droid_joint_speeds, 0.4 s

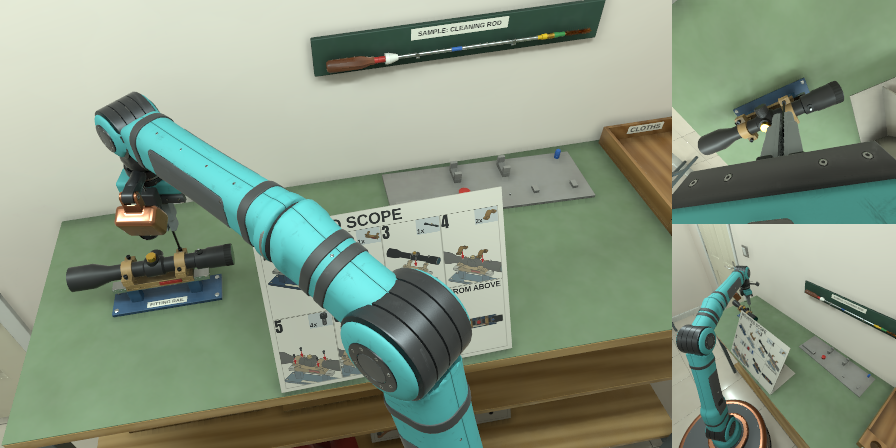R joints -39 12 78 0 90 -130, 627 450 1030, 0 0 -100, -20 -98 0, 4. Base. Camera -147 204 1757, 70 -6 -72, -15 -99 -7

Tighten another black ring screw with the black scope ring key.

[0.00, 0.00, 0.00, 0.00, 0.02, 2.05, 0.96, 0.000, 0.000, 0.000]
